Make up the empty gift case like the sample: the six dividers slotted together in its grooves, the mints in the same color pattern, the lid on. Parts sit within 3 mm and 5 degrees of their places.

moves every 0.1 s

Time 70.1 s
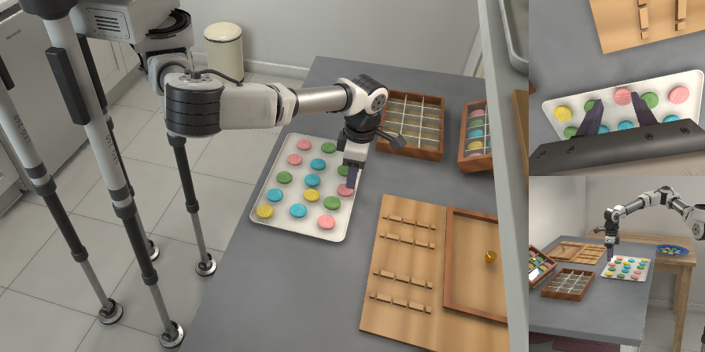C543 R551677433500600500468500405049e471597394

R497508496
R500505500
R500502500
R500501500
hold
hold
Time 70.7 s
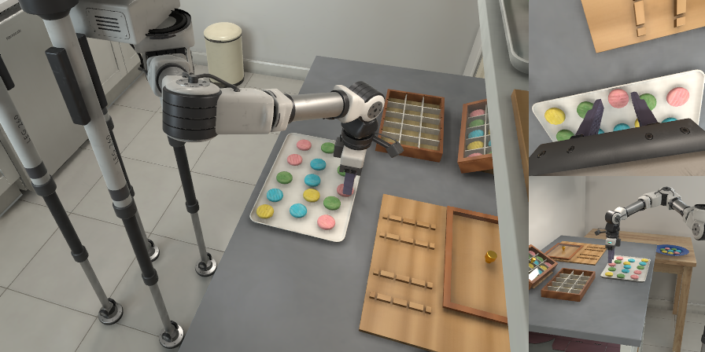C543 R549680431500600500468500405049e470598393

hold
R500504499
R500508499500501500500
R500513499
R500514499
R500510500
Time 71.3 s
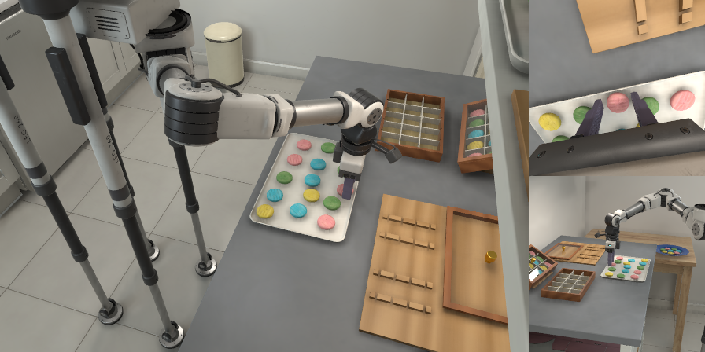C543 R549684431500600500467499405049e471601393

hold
hold
R500500500500500499488
hold
hold
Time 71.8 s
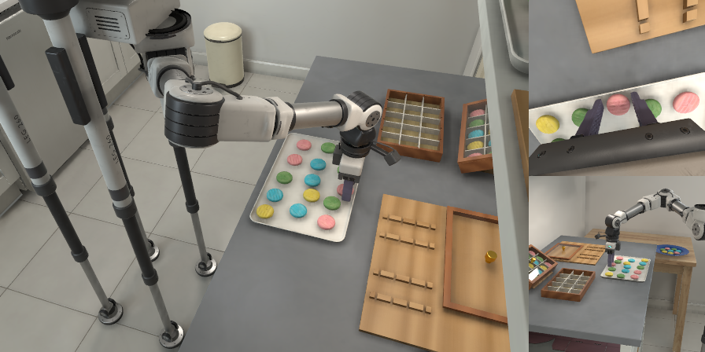C543 R549686431501600500467500405049e471601393

hold
hold
hold
R500499500
R500492500
R501485501500498500500
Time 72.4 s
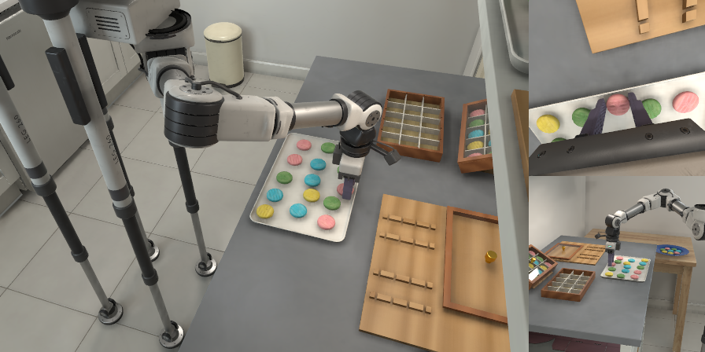C543 R549685431501600500467500405040e471601393

R504480505500493500500
R509480511500488500500
R515483518500484501500
R520486525500482501500
R525490532500482500500
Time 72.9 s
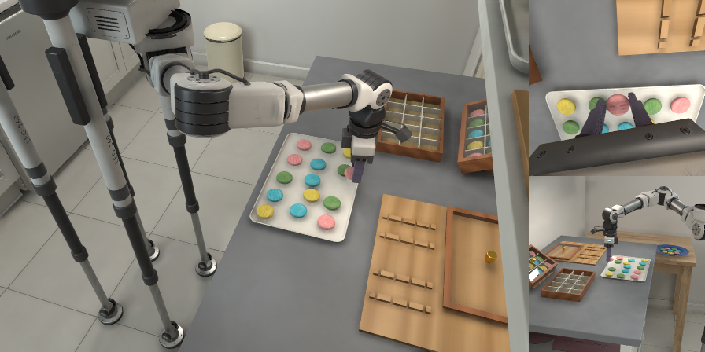C543 R554676437500600500488500401040e477598396

R529493537500482500500
R531496540500483500500
R532498540500484500500
R531499539500484499500
R530500539500484500500
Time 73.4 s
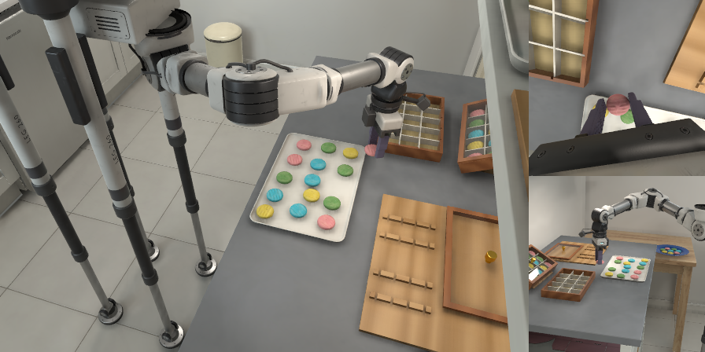C543 R570673456500600500517500401040e496600406

R530501539500484500500
R531503539500485500500
R527505535500485499500
R522507529500487499500
R513507517500492499500
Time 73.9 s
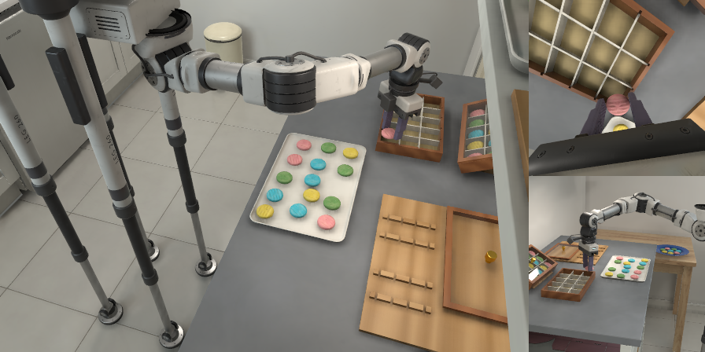C543 R584675474500600500542500409040e512605420

R506507507
R502506501501499500500
hold
hold
hold
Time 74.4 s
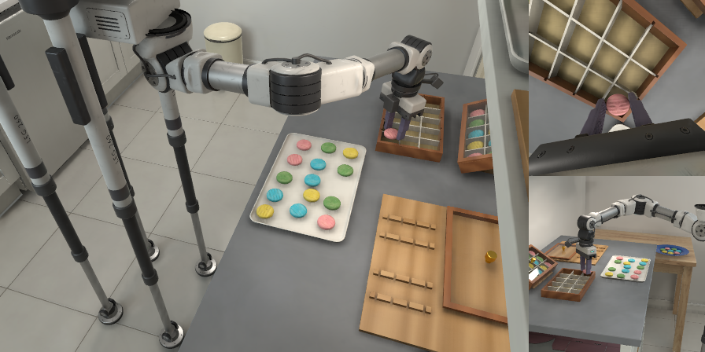C543 R585677476500600501545500411040e514607421

R500500500
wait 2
R499501500
R499503500
R499507500
R500509500499500500505
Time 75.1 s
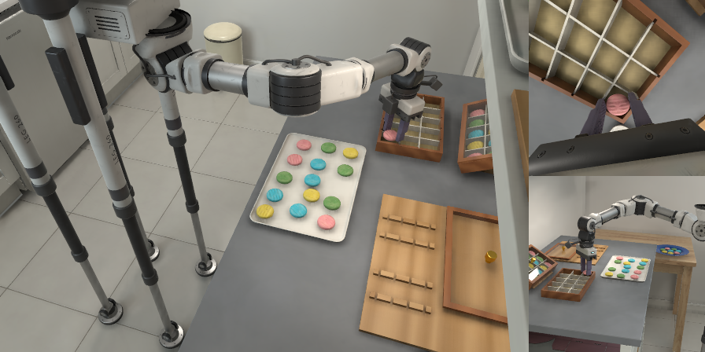C543 R585679476500600500545500411040e514607421

R500507500
hold
hold
R499499499
R497493498
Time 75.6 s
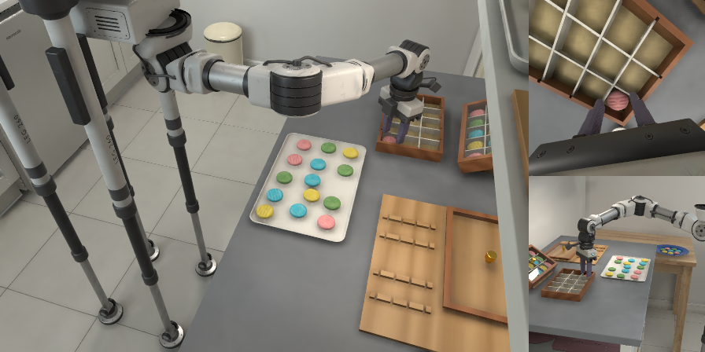C543 R585681476500600500545500411045e514608421

R492486497500500500504
R477484492
R462488486
R451495481
R448500481
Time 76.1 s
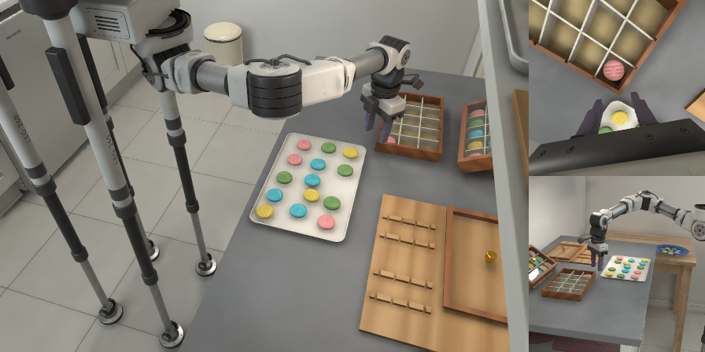C543 R569675470501600499545499411049e505602412

R452506484
R462509486
R477511491
R490510496
R497508500
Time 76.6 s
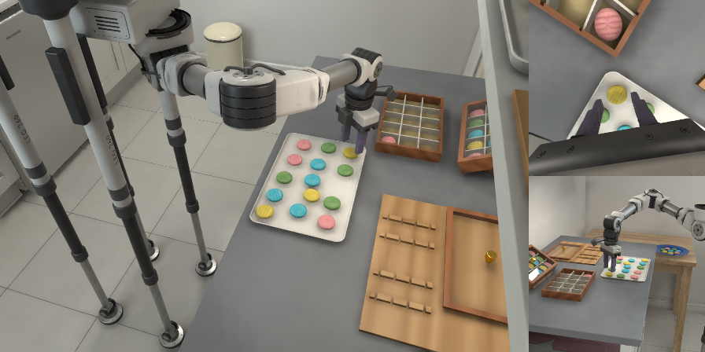C543 R556680465500600499545499411049e493601403

hold
R500502500
hold
hold
hold
R500503499
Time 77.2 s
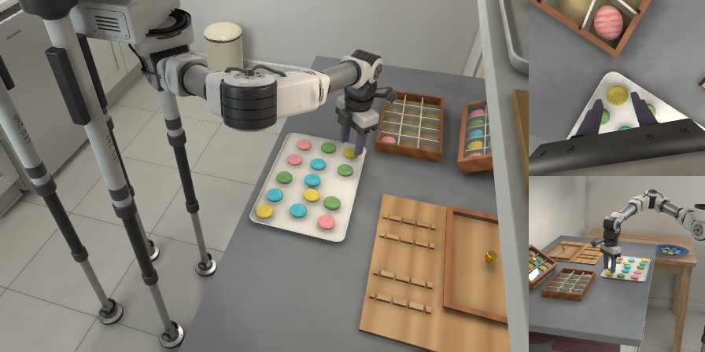C543 R556680466500600499545499411049e493602403

R500508499501501500500
R500512499
R500513500
R500509501
hold
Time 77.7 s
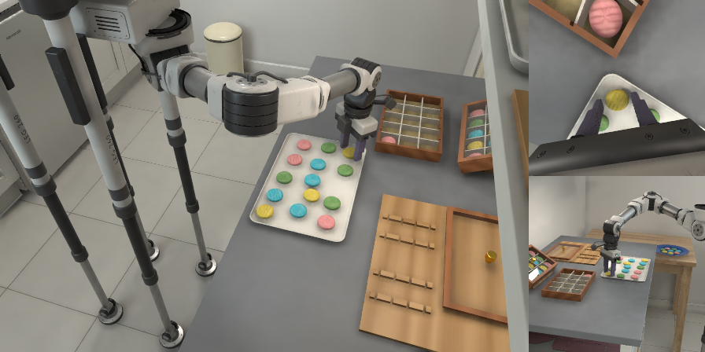C543 R556685465500600500544500410049e494604403

hold
R500500499500500500489
hold
hold
hold
R500498500
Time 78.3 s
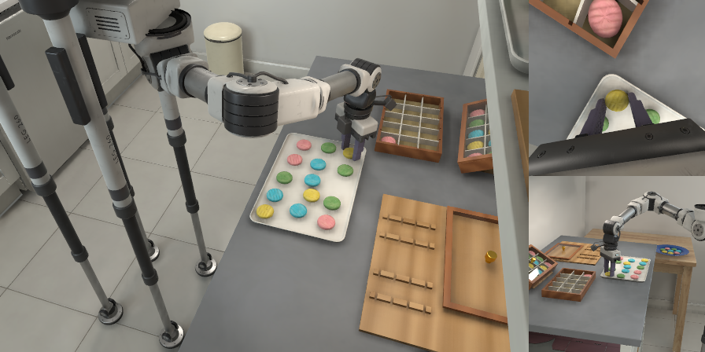C543 R556685465500600500544500410040e494604403

R500491501500501500500
R501484501500503500500
R505480503500509500500
R509480506500515500500
R515483511500518500500
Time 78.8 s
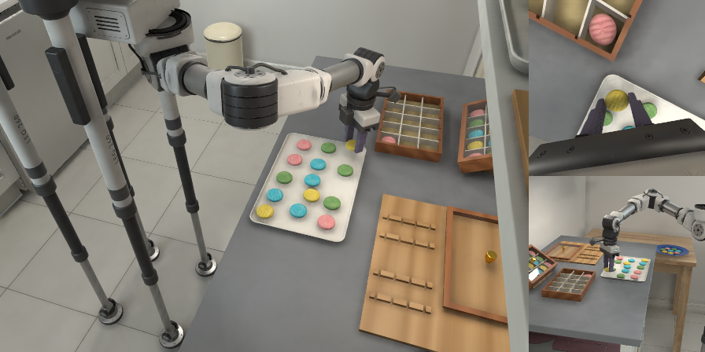C543 R557678466500600500534500406040e494601404

R520487514500519500500
R526491519500520500500
R531494522500520500500
R537497526500519500500
R540500528500519500500
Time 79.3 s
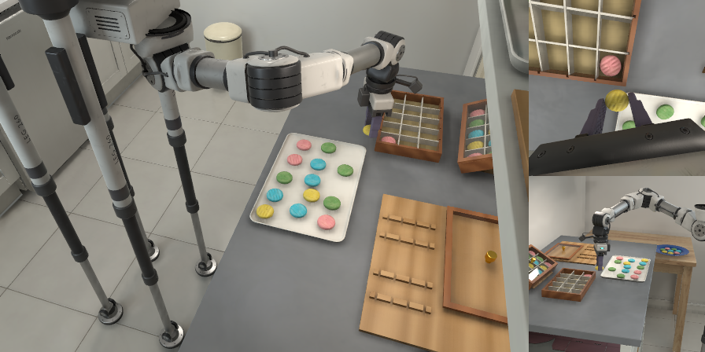C543 R571674476500600501501501400040e506599415

R538503527499520500500
R533505523500519500500
R524509517500517499500
R517513512500513499500
R509513507500508499500
